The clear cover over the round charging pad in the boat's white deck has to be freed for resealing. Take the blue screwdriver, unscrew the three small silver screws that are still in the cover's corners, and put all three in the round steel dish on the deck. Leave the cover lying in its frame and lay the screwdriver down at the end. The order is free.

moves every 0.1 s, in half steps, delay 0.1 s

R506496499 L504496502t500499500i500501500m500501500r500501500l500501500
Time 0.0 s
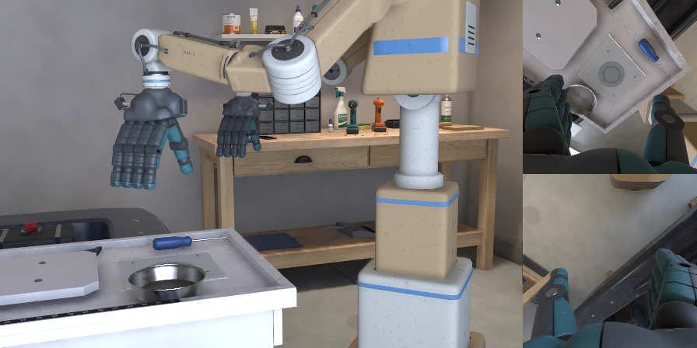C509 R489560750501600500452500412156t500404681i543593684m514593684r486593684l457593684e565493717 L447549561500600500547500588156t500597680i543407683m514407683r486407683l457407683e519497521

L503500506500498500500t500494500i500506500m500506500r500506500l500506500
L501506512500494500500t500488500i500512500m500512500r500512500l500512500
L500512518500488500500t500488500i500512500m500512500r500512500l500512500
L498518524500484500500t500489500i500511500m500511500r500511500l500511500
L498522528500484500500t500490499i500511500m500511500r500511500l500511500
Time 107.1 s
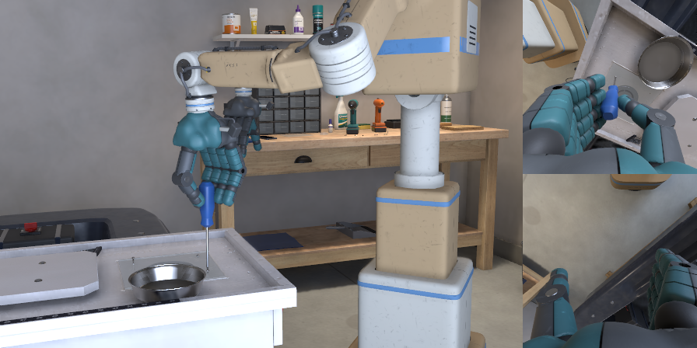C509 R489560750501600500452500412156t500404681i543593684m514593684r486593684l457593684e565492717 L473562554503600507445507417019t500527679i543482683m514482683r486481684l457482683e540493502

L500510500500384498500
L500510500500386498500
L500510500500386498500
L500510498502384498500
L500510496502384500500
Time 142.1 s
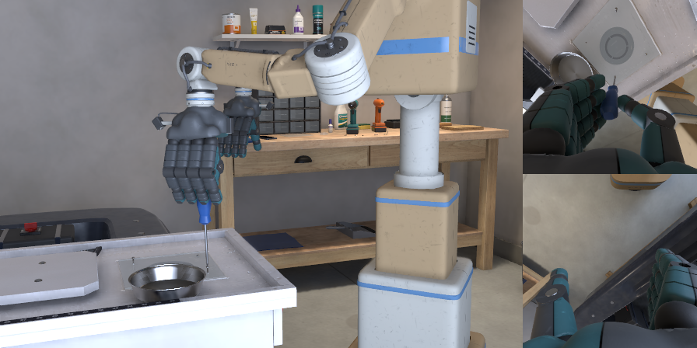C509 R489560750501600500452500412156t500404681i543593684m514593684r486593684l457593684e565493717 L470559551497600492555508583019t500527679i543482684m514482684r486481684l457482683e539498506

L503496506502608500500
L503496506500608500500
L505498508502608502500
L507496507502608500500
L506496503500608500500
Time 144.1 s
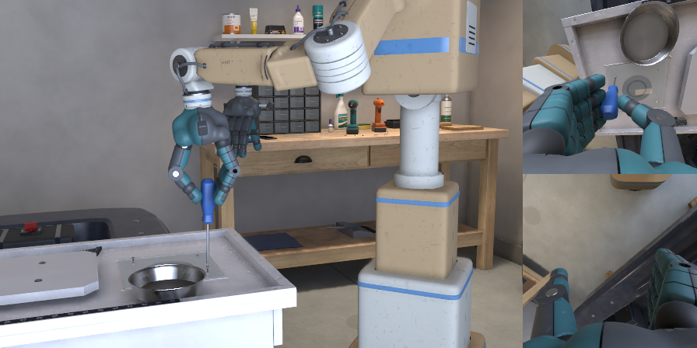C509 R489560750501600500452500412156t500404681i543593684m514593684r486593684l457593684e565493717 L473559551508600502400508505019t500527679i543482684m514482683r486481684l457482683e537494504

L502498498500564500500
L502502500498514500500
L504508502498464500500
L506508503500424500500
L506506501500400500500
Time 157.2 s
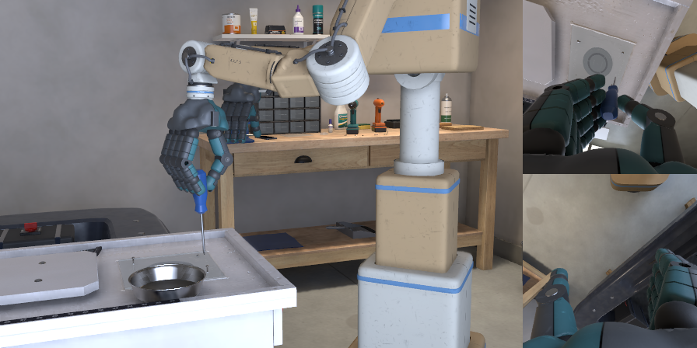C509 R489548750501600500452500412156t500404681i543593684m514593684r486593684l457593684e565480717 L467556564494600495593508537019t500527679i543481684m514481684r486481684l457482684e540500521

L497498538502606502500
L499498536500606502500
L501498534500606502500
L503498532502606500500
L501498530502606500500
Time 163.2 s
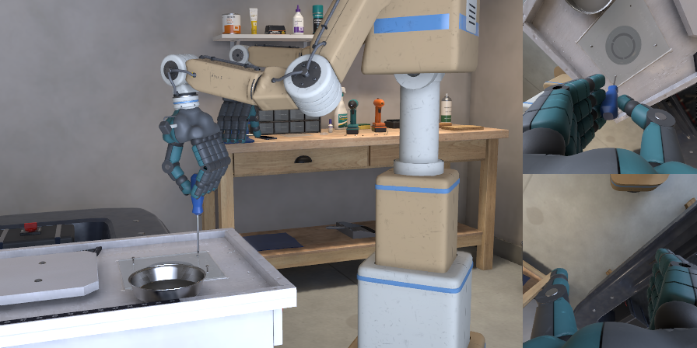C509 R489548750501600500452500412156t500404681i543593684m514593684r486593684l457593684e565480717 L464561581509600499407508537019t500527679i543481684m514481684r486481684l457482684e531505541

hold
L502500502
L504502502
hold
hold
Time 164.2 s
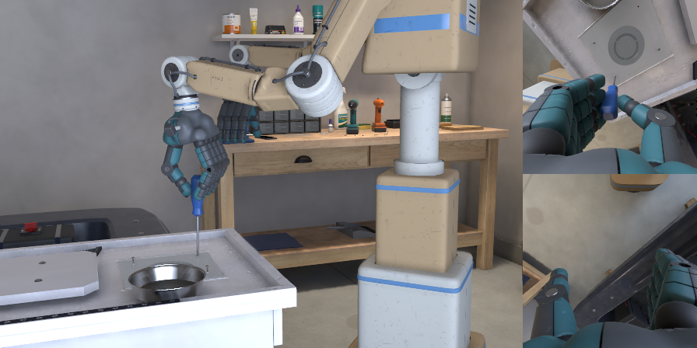C509 R489548750501600500452500412156t500404681i543593684m514593684r486593684l457593684e565480717 L464562581508600501401508515019t500527679i543481684m514481684r486481684l457482684e531505540

L504506504500398498500
L504508502500398498500
L504508502500412500500
L504508500500432500500
L504508500500462498500
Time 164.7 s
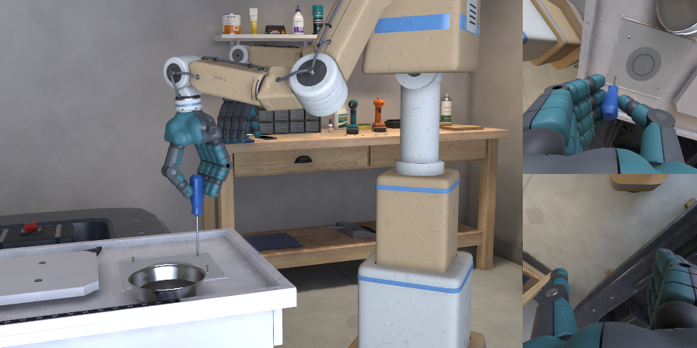C509 R489548750501600500452500412156t500404681i543593684m514593684r486593684l457593684e565480717 L464562583504600507424508436019t500527679i543481684m514481684r486481684l457481684e533505537

L506506497500486498500
hold
hold
L504508500500472498500
L504508500498446498500
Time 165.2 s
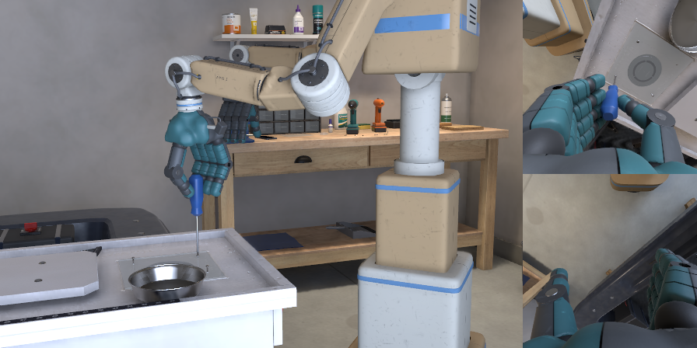C509 R489548750501600500452500412156t500404681i543593684m514593684r486593684l457593684e565480717 L464562583504600508432508427019t500527679i543481684m514481684r486481684l457481684e533505537

L504508500498418498500
L502508500500396500500
L502508500500386500500
L502508500500386498500
L500508498500386498500
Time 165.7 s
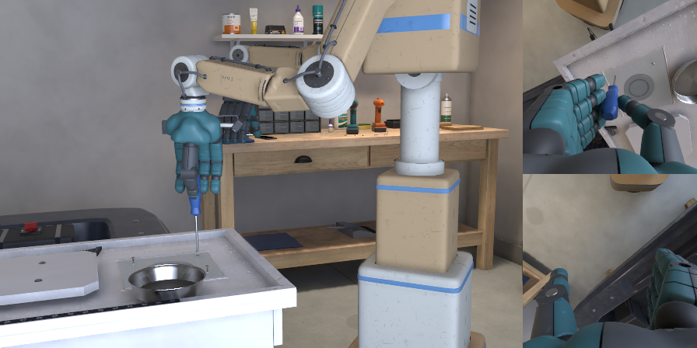C509 R489548750501600500452500412156t500404681i543593684m514593684r486593684l457593684e565480717 L463562584496600508510509401019t500527679i543481684m514481684r486481684l457481684e537507536

L500508498500384498500
L502508498500384498500
L502508496500386498500
L501508494500386498500
L503508494500384498500
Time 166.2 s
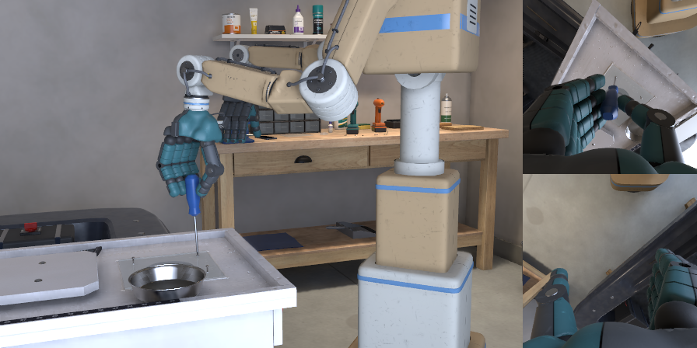C509 R489548750501600500452500412156t500404681i543593684m514593684r486593684l457593684e565480717 L461562583491600502591509460019t500527679i543481684m514481684r486481684l457481684e537508540

L503508494498384500500
L505508493498386500500
L508508495500386500500
L507508493500386498500
L507508493500384498500
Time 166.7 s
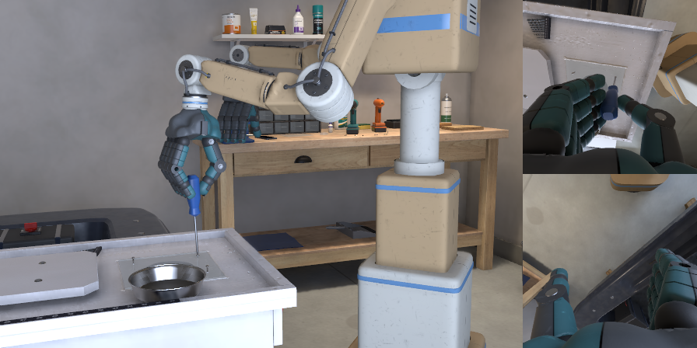C509 R489548750501600500452500412156t500404681i543593684m514593684r486593684l457593684e565480717 L461562581494600493579509561019t500527679i543481684m514481684r486481684l457481684e535509544

L508508495500384500500
L510508495500386500500
L510508495500386498500
L510508497500386498500
L510508499498388500500
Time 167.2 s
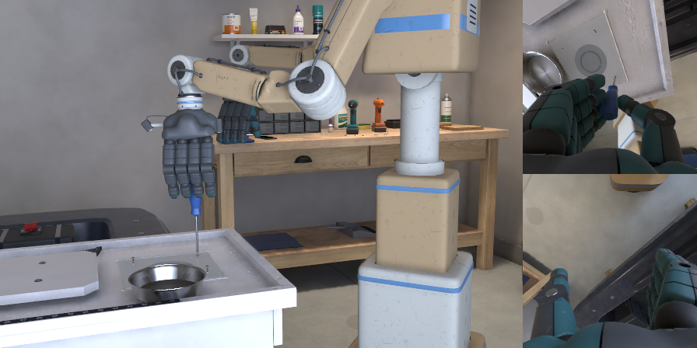C509 R489548750501600500452500412156t500404681i543593684m514593684r486593684l457593684e565480717 L462562580503600492486508599019t500527679i543481684m514481684r486481684l457481684e531507545

L510508499498404500500
L508508499500426500500
L506508497500458500500
L506508497500484498500
hold
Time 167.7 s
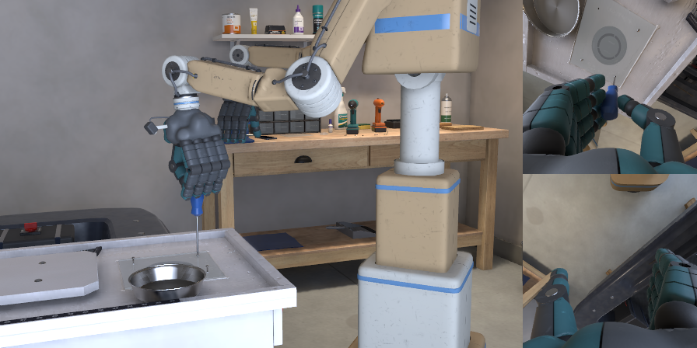C509 R489548750501600500452500412156t500404681i543593684m514593684r486593684l457593684e565480717 L463562581507600496430508571019t500527679i543481684m514481684r486481684l457481684e530506543

L506508499500496500500
hold
L506506497500500500500
L504502498500520500500
L504498498500544500500
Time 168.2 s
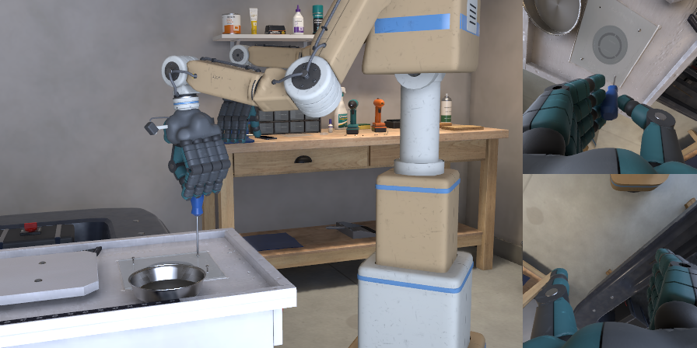C509 R489548750501600500452500412156t500404681i543593684m514593684r486593684l457593684e565480717 L463562581507600496432508573019t500527679i543481684m514481684r486481684l457481684e530506543

L502498498500574500500
L500498500500598500500
L500498502500606502500
L500498502502608502500
L500498502502610500500
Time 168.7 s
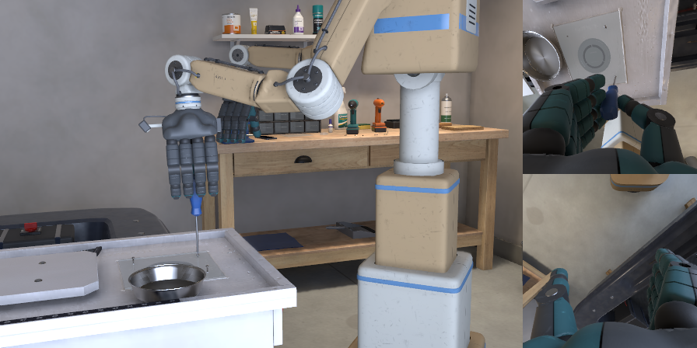C509 R489548750501600500452500412156t500404681i543593684m514593684r486593684l457593684e565480717 L462562580501600492506508599019t500527679i543481684m514482684r486481684l457482684e533508544

L500498504500610500500
L501498506500608502500
L501498506500608502500
L502498504500608500500
L504498504502608500500
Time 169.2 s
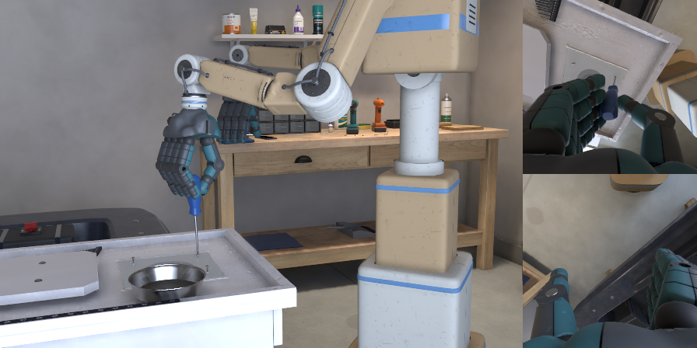C509 R489548750501600500452500412156t500404681i543593684m514593684r486593684l457593684e565480717 L461562582493600494590509543019t500527679i543481684m514482684r486481684l457482684e537509543

L504498504502608500500
L505498506500608500500
L505498506500608500500
L506498503502608500500
L508498501502608500500
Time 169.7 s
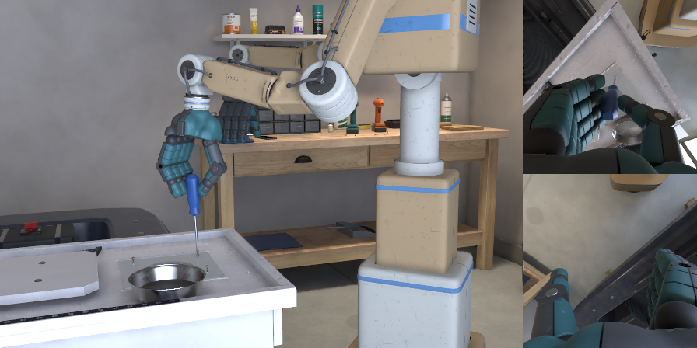C509 R489548750501600500452500412156t500404681i543593684m514593684r486593684l457593684e565480717 L462562583492600503583509444019t500527679i543481684m514482684r486481684l457482684e538508538

L508498499500608500500
L508498499500610500500
L508498501502608500500
L508498499500608500500
L508498497500608500500
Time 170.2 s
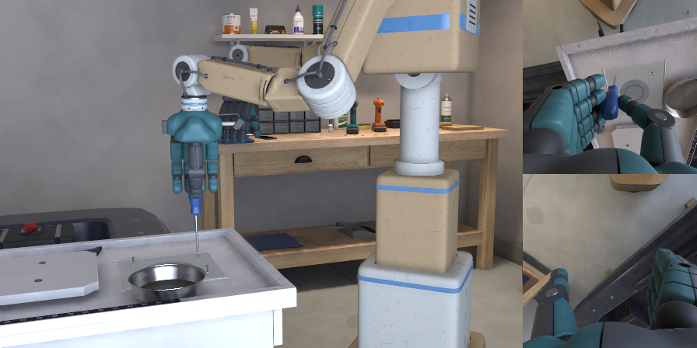C509 R489548750501600500452500412156t500404681i543593684m514593684r486593684l457593684e565480717 L463562583498600509493509401019t500527679i543481684m514482684r486481684l457482684e536506536

L506498495500608500500
L506498495500610500500
L506498495500610500500
L504498498500608500500
L504498496500608500500
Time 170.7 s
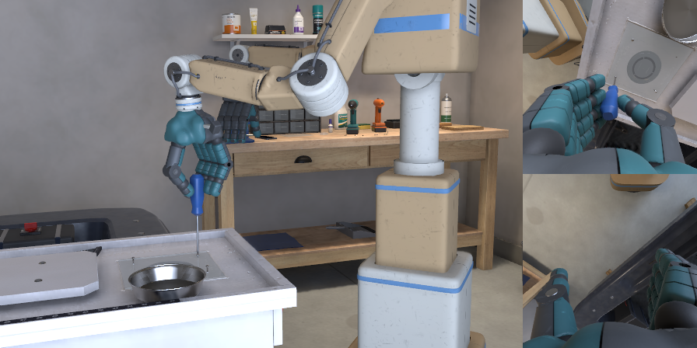C509 R489548750501600500452500412156t500404681i543593684m514593684r486593684l457593684e565480717 L464562582507600506410508456019t500527679i543481684m514482684r486481684l457482684e532505538

L502498496500606500500
L502498498500590500500
L502498500500564500500
L504504500500516500500
L504510502500466500500
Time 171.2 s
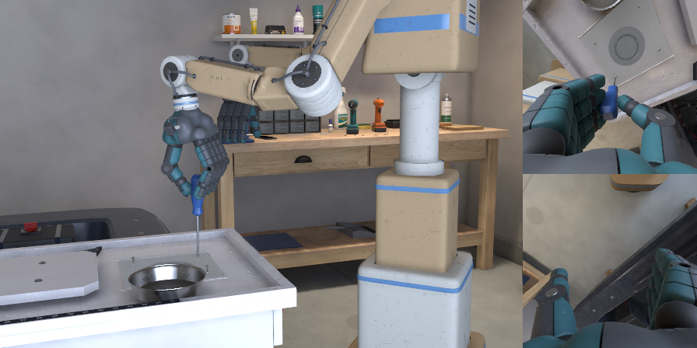C509 R489548750501600500452500412156t500404681i543593684m514593684r486593684l457593684e565480717 L464562581509600500406509532019t500527679i543481684m514482684r486481684l457482684e531505541

L506510501498424500500
L506510501498398500500
L504510502498388500500
L502510502498386498500
L502510502500386498500
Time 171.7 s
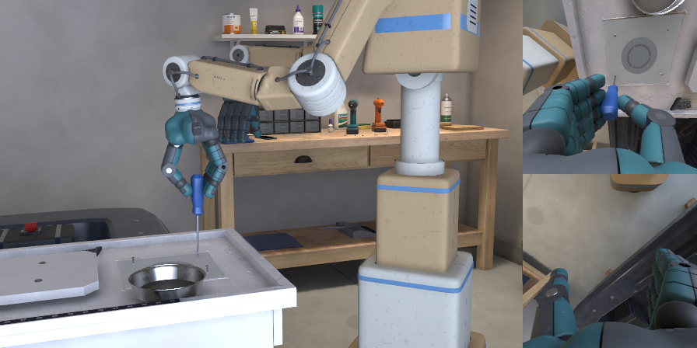C509 R489548750501600500452500412156t500404681i543593684m514593684r486593684l457593684e565480717 L464562583506600506411508456019t500527679i543481684m514481684r486481684l457481684e532505538

L502510502500386498500
L502510500498384498500
L502510500498384498500
L500510498500386498500
L500510498500386498500
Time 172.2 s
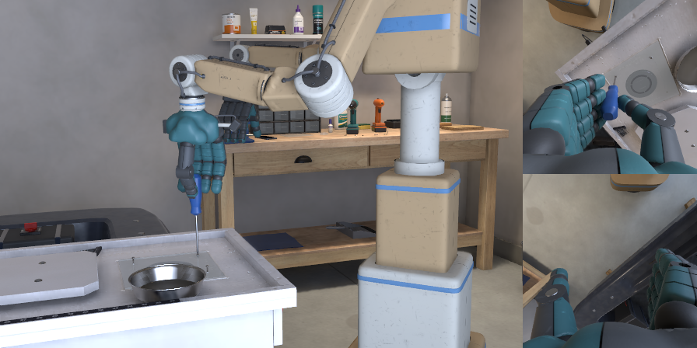C509 R489548750501600500452500412156t500404681i543593684m514593684r486593684l457593684e565480717 L463562584498600508493508401019t500527679i543481684m514481684r486481684l457481684e536506536

L500510498500384498500
L502510498500384498500
L502510496500386498500
L501510494498386498500
L501510494498384498500
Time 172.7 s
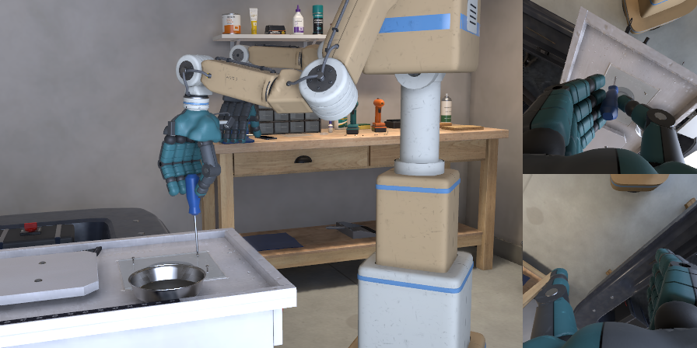C509 R489548750501600500452500412156t500404681i543593684m514593684r486593684l457593684e565480717 L461562583491600503583509445019t500527679i543481684m514481684r486481684l457481684e537508539

L503510494500384500500
L505510493500386500500
L505510493500386498500
L505510493500384498500
L508510495500384500500
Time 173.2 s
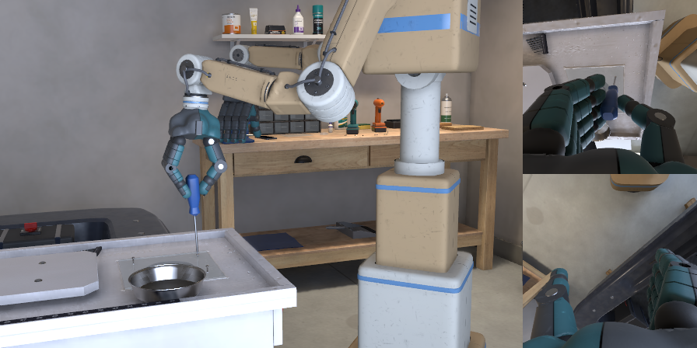C509 R489548750501600500452500412156t500404681i543593684m514593684r486593684l457593684e565480717 L461562582493600494589509544019t500527679i543481684m514481684r486481684l457481684e535509544

L508510495500386500500
L508510495500386498500
L510510495500384498500
L510510495500384500500
L510510497500386500500
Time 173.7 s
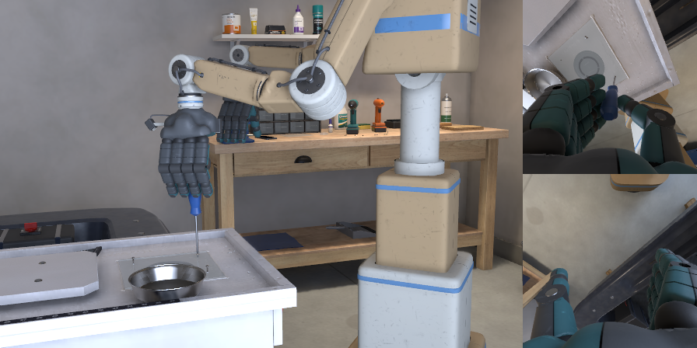C509 R489548750501600500452500412156t500404681i543593684m514593684r486593684l457593684e565480717 L462562581502600492506508599019t500527679i543481684m514481684r486481684l457481684e532507545

L510510499498388500500
L508510499498404500500
L508510497500426500500
L506510497500456500500
hold
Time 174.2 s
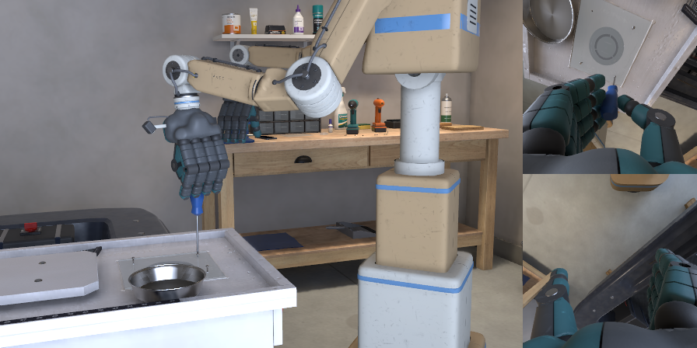C509 R489548750501600500452500412156t500404681i543593684m514593684r486593684l457593684e565480717 L463562581507600495432508573019t500527679i543481684m514481684r486481684l457481684e530506543

hold
L504504498500518500500
L502498496500544500500
L502498498500572500500
L500498500500596500500
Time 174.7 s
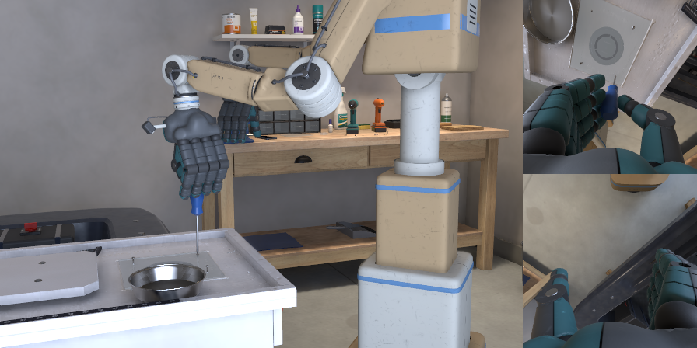C509 R489548750501600500452500412156t500404681i543593684m514593684r486593684l457593684e565480717 L463562580506600494449508586019t500527679i543481684m514481684r486481684l457481684e531506544

L500498502500606502500
L500498502500608502500
L500498502500608502500
L498498504502608502500
L501498506502610500500
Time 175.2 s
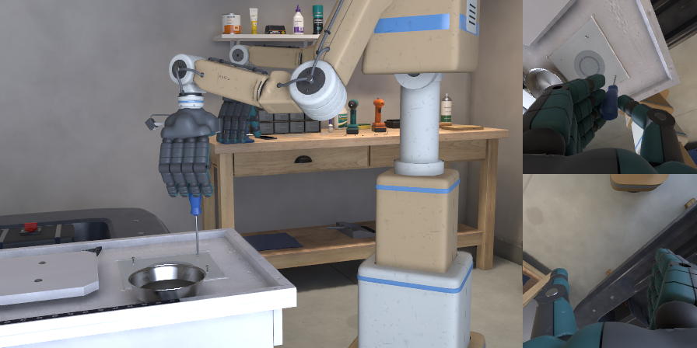C509 R489548750501600500452500412156t500404681i543593684m514593684r486593684l457593684e565480717 L462562581498600492547508588019t500527679i543481684m514481684r486481684l457481684e534508544

L501498506500608500500
L501498506500608502500
L505498506500608500500
L505498506502608500500
L505498506502608500500
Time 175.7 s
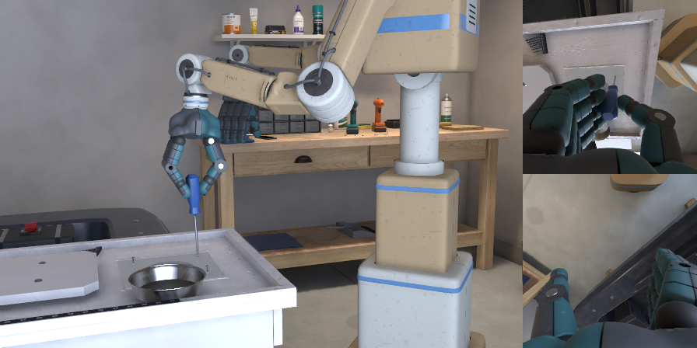C509 R489548750501600500452500412156t500404681i543593684m514593684r486593684l457593684e565480717 L461561582492600497600508504019t500527679i543481684m514481684r486481684l457481684e537509541

L506498503502610500500
L506498501502610500500
L508498501502608500500
L508498501500608500500
L508498501500608502500
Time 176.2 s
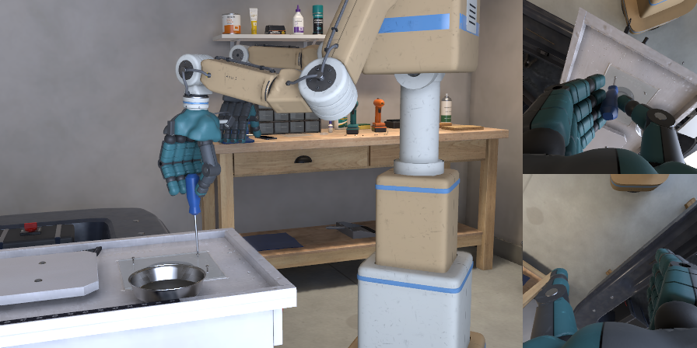C509 R489548750501600500452500412156t500404681i543593684m514593684r486593684l457593684e565480717 L462561583494600506553509415019t500527679i543481684m514481684r486481684l457481684e537507536

L508498499500608500500
L508498497500608500500
L506498497500608500500
L506498497500608500500
L506498497500608500500
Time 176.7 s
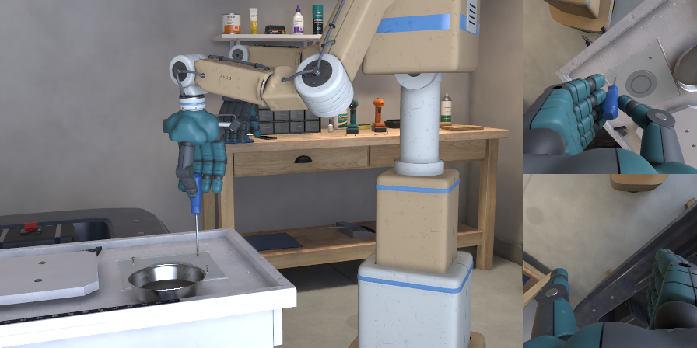C509 R489548750501600500452500412156t500404681i543593684m514593684r486593684l457593684e565480717 L464562583502600509453508412019t500527679i543481684m514481684r486481684l457481684e534505536

L506498495500610500500
L504498496500610500500
L504498496500610500500
L502498496500606500500
L502498496500588500500
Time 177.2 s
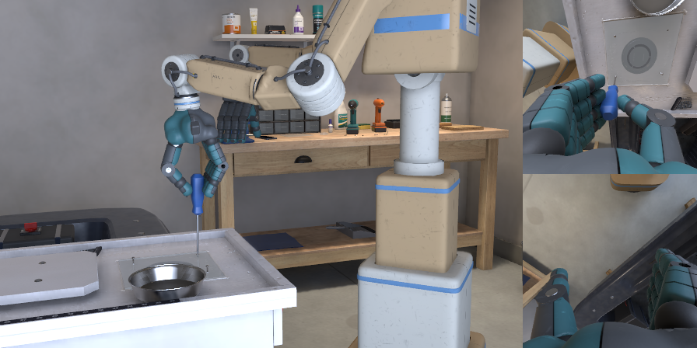C509 R489548750501600500452500412156t500404681i543593684m514593684r486593684l457593684e565480717 L464562581509600503400509497019t500527679i543481684m514481684r486481684l457481684e531505540

L502498500500564502500
L504504502500516502500
L504510502498466500500
L504510502498424498500
L504510504498398498500
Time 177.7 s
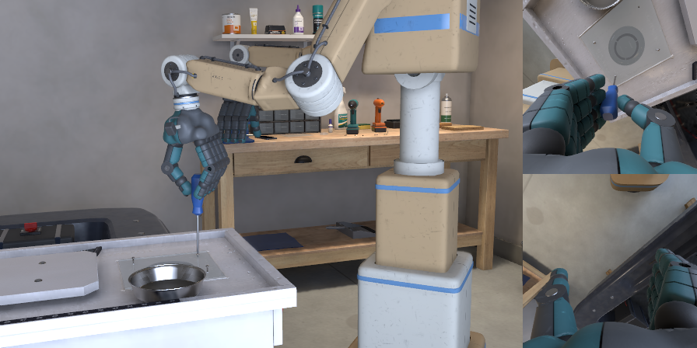C509 R490548750501600500452500412156t500404681i543593684m514593684r486593684l457593684e565480717 L464562581508600501401508514019t500526679i543481684m514481684r486481684l457481684e531505540

L504510502498388500500
L504510502498388500500
L502510502500386498500
L502510500500386498500
L502510500498386498500
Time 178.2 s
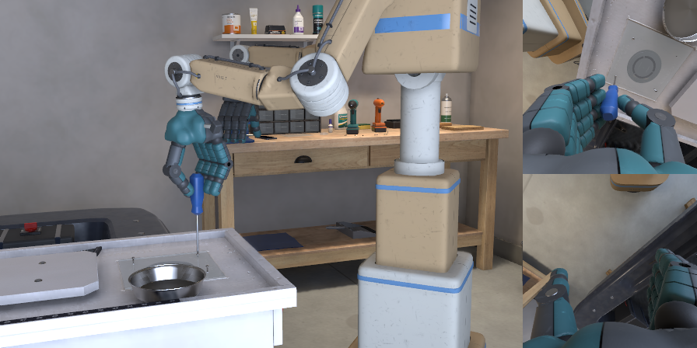C509 R489548750501600500452500412156t500404681i543593684m514593684r486593684l457593684e565480717 L464562583503600508436508423019t500527679i543481684m514481684r486481684l457481684e534505536

L502510500498384498500
L500510500500384498500
L500510498500386498500
L500510496498386498500
L500510498500384498500
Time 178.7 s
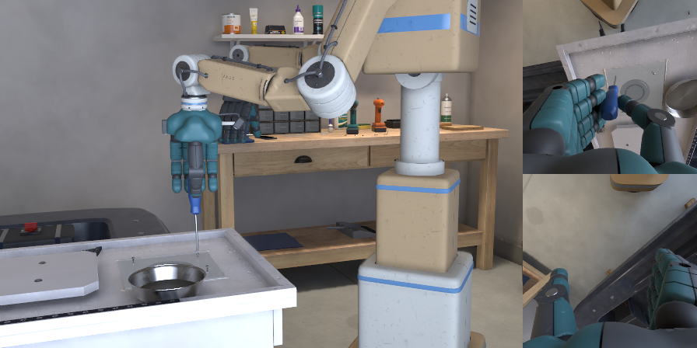C509 R489548750501600500452500412156t500404681i543593684m514593684r486593684l457593684e565480717 L462562584495600508524509403019t500527679i543481684m514481684r486481684l457481684e536506536

L502510498500384498500
L501510494500386498500
L501510494500386500500
L503510494498384498500
L503510494500384498500
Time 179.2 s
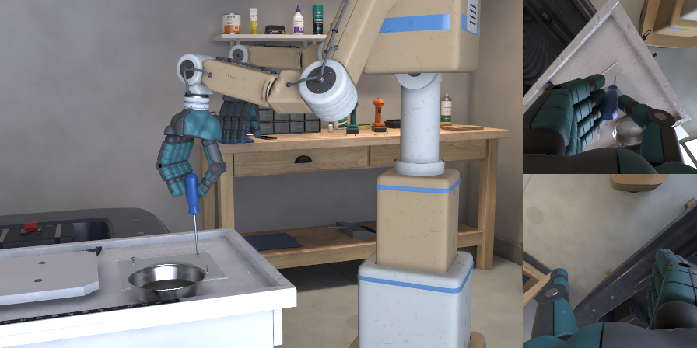C509 R489548750501600500452500412156t500404681i543593684m514593684r486593684l457593684e565480717 L461561583491600499598509483019t500527679i543481684m514481684r486481684l457481684e537509541

L503510494500386500500
L507510493500386500500
L508510495500384498500
L508510495500384498500
L508510495500386500500
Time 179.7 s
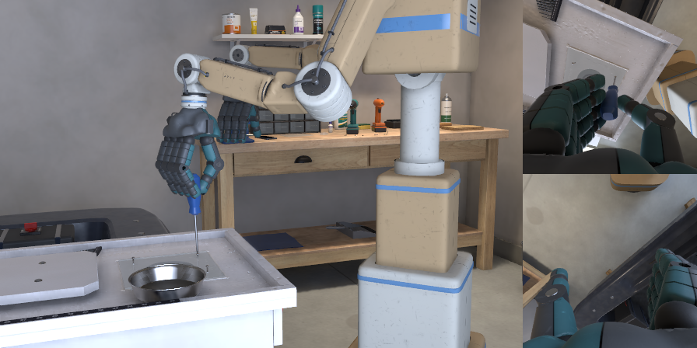C509 R489548750501600500452500412156t500404681i543593684m514593684r486593684l457593684e565480717 L461561581496600492563509577019t500527679i543481684m514481684r486481684l457481684e534508545

L510510495500386500500
L510510497500384500500
L510510497500384500500
L510510497500388500500
L508510499500404500500
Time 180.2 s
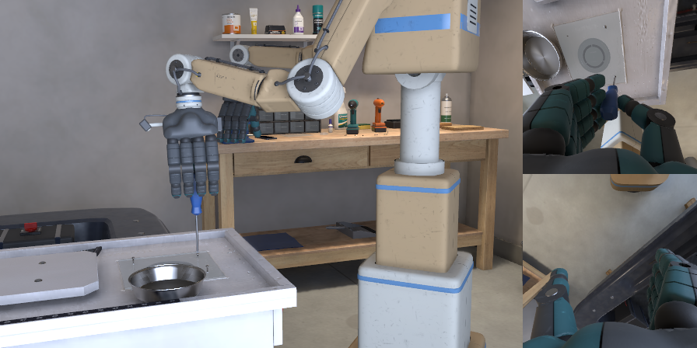C509 R489548750501600500452500412156t500404681i543593684m514593684r486593684l457593684e565480717 L463561581505600493465508594019t500527679i543481684m514481684r486481684l457481684e531507544

L506510499500426500500
L506510497500458500500
L506510497500482500500
hold
hold
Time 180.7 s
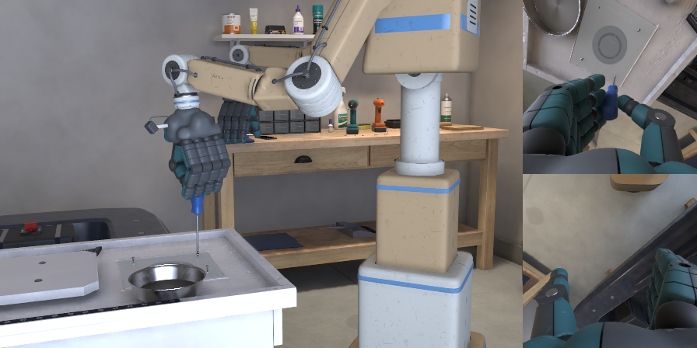C509 R489548750501600500452500412156t500404681i543593684m514593684r486593684l457593684e565480717 L463561581507600496430508571019t500527679i543481684m514481684r486481684l457481684e530506543

L502502498498518500500
L502498498498546500500
L500498500500574500500
L500498500502594500500
L500498500500604502500
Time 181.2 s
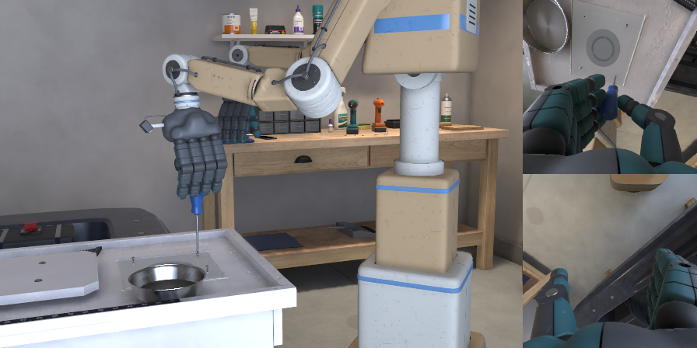C509 R489548750501600500452500412156t500404681i543593684m514593684r486593684l457593684e565480717 L463561580506600493467508594019t500526679i543481684m514481684r486481684l457481684e531507544

L500498502500608502500
L500498504500610502500
L498498504502610502500
L499498506502608500500
L501498506500608500500
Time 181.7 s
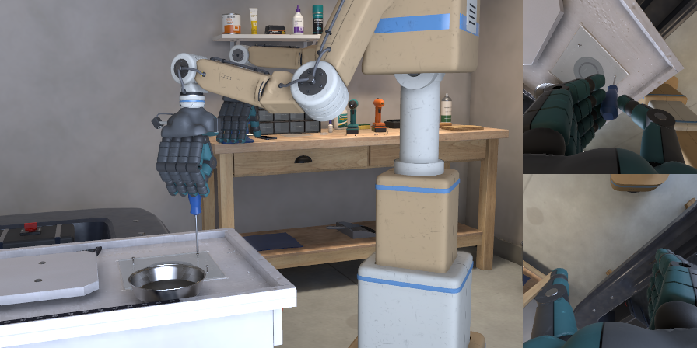C509 R489548750501600500452500412156t500404681i543593684m514593684r486593684l457593684e565480717 L461561581496600492564508576019t500527679i543481684m514481684r486481684l457481684e535508544

L503498506500608502500
L503498506502608502500
L505498506502608500500
L505498506502608500500
L505498506502608500500
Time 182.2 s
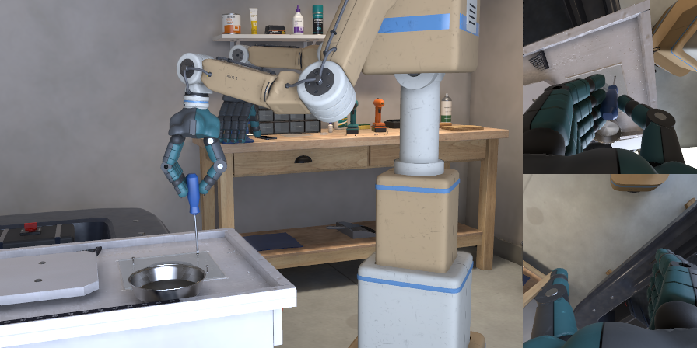C509 R489548750501600500452500412156t500404681i543593684m514593684r486593684l457593684e565480717 L461561582491600499598508483019t500527679i543481684m514481684r486481684l457481684e537508540

L506498503500610500500
L508498503500610500500
L508498501502608500500
L508498499502608500500
L508498499500608500500
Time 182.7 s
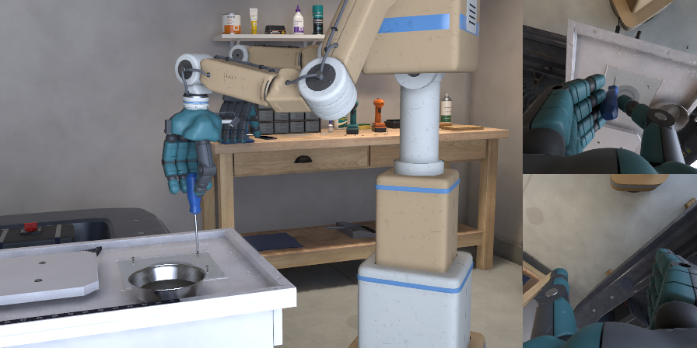C509 R489548750501600500452500412156t500404681i543593684m514593684r486593684l457593684e565480717 L463561583495600507534509406019t500527679i543481684m514481684r486481684l457481684e536506536

L508498499500608500500
L508498497500608500500
L506498495500610500500
L506498495500610500500
L506498497500610500500
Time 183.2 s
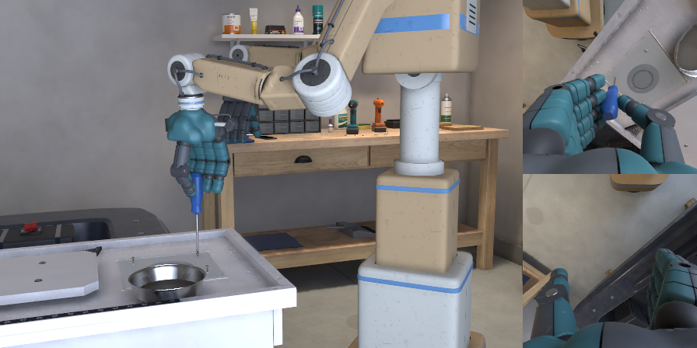C509 R489548750501600500452500412156t500404681i543593684m514593684r486593684l457593684e565480717 L464561582504600508436508424019t500527679i543481684m514481684r486481684l457481684e533505536

L504498498500608500500
L502498496500608500500
L502498496500606500500
L502498498500590500500
L502498500500566502500
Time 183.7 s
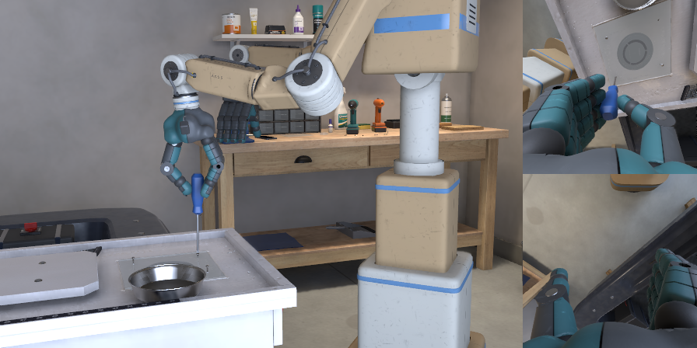C509 R489548750501600500452500412156t500404681i543593684m514593684r486593684l457593684e565480717 L464561581509600501401509514019t500526679i543481684m514481684r486481684l457481684e530505540

L504504500500516502500
L504510502498464500500
L504510502498424500500
L504510504498400500500
L502510504500390498500
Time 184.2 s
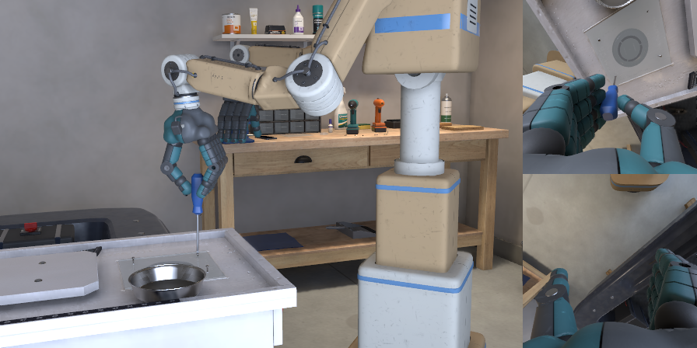C509 R490548750501600500452500412156t500404681i543593684m514593684r486593684l457593684e565480717 L464561582508600503400508495019t500526679i543481684m514481684r486481684l457481684e531505539

L502510502500386498500
L502510500498384498500
L504510502498386498500
L502510502498386498500
L502510500500386498500
